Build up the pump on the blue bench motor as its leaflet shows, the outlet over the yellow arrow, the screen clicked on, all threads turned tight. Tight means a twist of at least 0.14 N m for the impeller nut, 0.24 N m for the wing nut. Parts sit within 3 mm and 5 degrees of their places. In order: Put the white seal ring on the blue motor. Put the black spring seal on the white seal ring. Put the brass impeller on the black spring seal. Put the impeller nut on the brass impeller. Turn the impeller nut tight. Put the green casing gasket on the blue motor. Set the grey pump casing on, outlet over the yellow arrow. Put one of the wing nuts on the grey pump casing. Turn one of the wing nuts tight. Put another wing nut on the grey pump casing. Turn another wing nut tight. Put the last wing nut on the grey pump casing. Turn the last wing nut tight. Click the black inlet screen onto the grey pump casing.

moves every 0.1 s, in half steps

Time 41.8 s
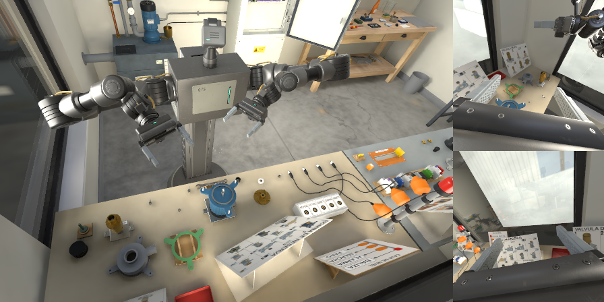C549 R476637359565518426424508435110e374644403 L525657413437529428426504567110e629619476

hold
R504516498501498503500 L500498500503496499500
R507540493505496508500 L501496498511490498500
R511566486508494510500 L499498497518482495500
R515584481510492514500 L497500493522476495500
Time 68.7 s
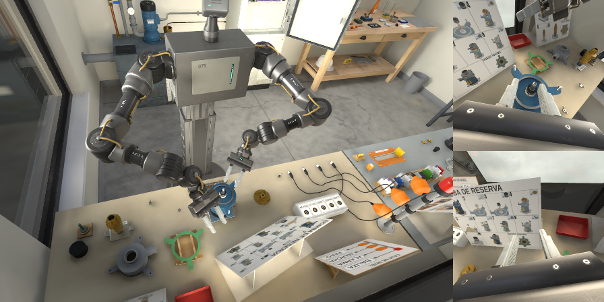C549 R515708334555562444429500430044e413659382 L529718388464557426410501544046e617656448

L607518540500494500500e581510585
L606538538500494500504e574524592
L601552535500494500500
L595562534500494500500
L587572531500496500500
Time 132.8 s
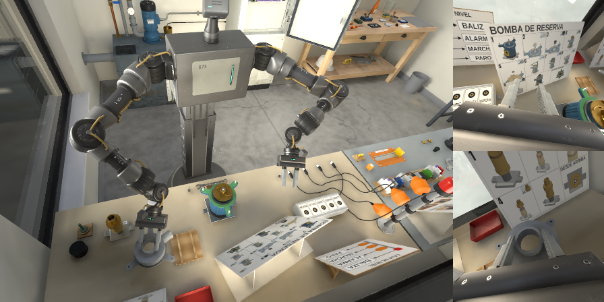C549 R452735323499558418400500502052e398654386 L589707382498561421400500503036e641652476

R589430535500462500500e502452494
R589434542498462499500e503452492
R590434548498464499500
R589436554500464500500
R588438556500464500500
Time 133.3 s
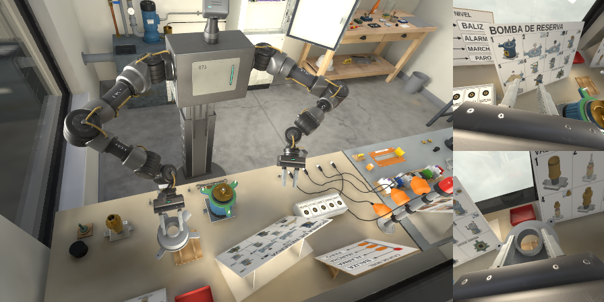C549 R475719334525558423405500469052e399643384 L589707381498561421400500503036e641652476

R585442561498464499500
R583446564498464499500e514470492
R583450571501464498500e519472493
R581452575501464498500e520474491
R577458580498464499500e523480491
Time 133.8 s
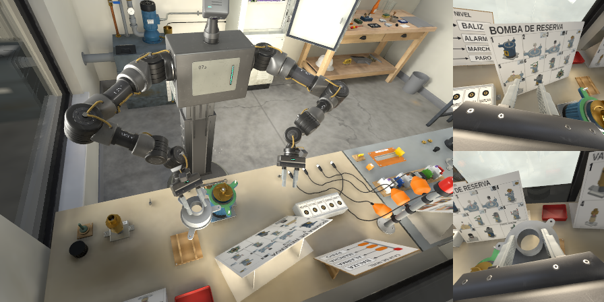C549 R496706352549558435420500440052e403636383 L589707381498561421400500503036e641652476

R575464583498464499500e530480490
R574472589500464500500
R573480591500464500500
R571492594500462500500
R567504592501464498500e538522489
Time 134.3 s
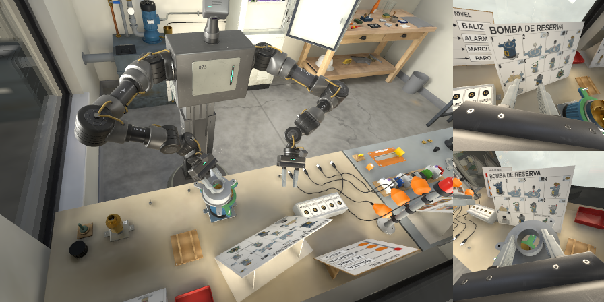C549 R515702375567558454444500417052e412634379 L589708382498561421400500503036e641652476

R552516571501472498500e533528493
R537520547501480498500
R518514523500488500500
hold
R498498499498500499500
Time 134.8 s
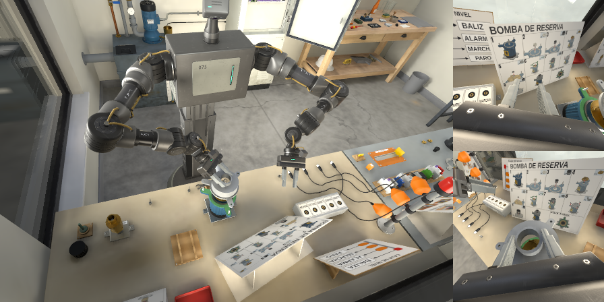C549 R522706384573558463455500411052e418639378 L588708381498561421400500503036e641652476

R498498499
hold
R499500502
R499518502
R498536503501500498500
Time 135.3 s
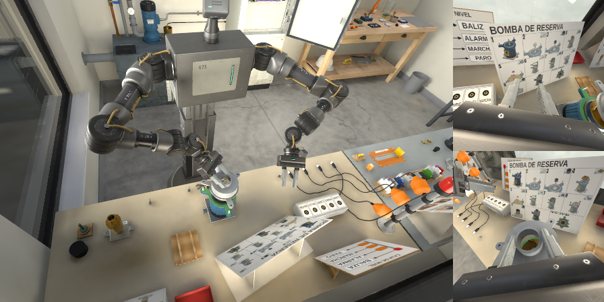C549 R522708383573557463455500411052e417642378 L589708382498561421400500503036e641652476

R498548503
R497548501
R499542502
R498534503e501528506
R500530504e504524505
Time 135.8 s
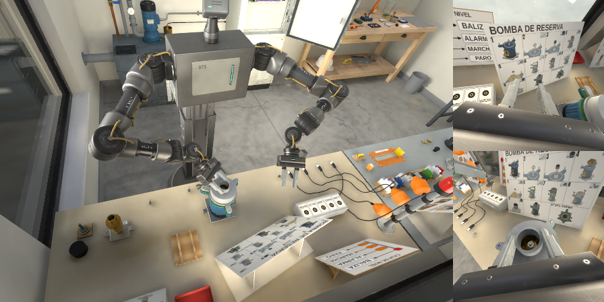C549 R522720384573557463455500411052e415655380 L588707381498561421400500503036e641652476

R501524503
R499516502
hold
hold
hold
R499500502500502500512
